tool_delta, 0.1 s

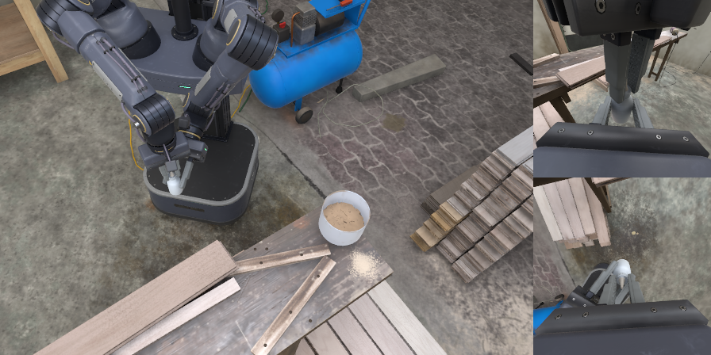R -223 883 599, 0 100 0, -88 0 -47, 20. L -222 923 599, -25 39 -89, -96 1 27, 36. Camera 1013, 2 83 56, 100 -3 0

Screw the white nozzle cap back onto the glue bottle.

R499500500500500505480 L501500500500501500495
